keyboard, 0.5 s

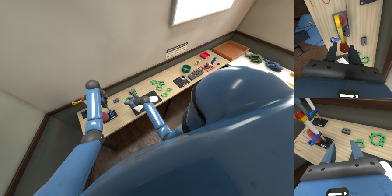R -176 737 465, -74 57 36, 44 0 90, 47. L -336 682 401, 0 100 0, -17 0 99, 37. Base. Camera 895, 0 83 56, 100 0 0

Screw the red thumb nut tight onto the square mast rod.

L> q60
